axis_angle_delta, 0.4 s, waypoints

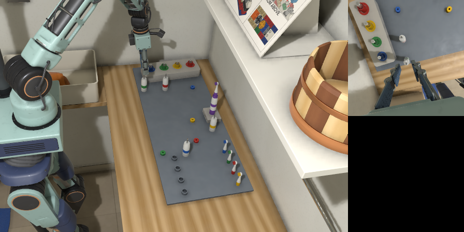R 441 362 139, 9 0 -100, 1 -100 0, 37. Base. Camera 204 -951 1132, 20 69 -69, 97 -22 6

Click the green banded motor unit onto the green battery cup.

position: -0.2 0.0 -8.2; rotation: 0.00 0.85 -0.52 0.9
base: 0.0 0.0 0.0
